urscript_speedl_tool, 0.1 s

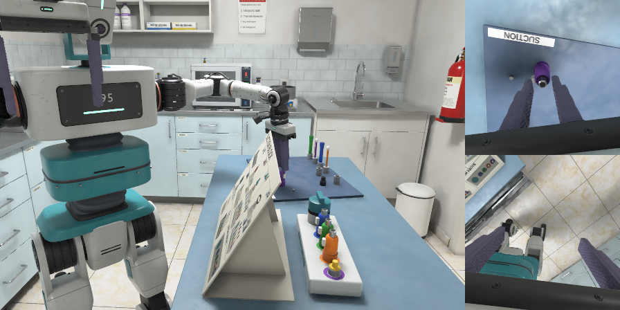R -310 90 593, 0 100 0, -79 0 -62, 128. L 187 407 1173, 11 99 6, -44 0 90, 33. Base. Camera 495, 0 30 95, 100 -1 0

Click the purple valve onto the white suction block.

speedl(in_tool([0.000, 0.000, 0.000, 0.00, 0.00, 0.00]), a=5) # right
rq_move(0) # right
speedl(in_tool([0.000, -0.001, 0.015, 0.00, 0.00, 0.00]), a=5) # left
rq_move(190) # left
set_base([0.000, 0.000, 0.00])
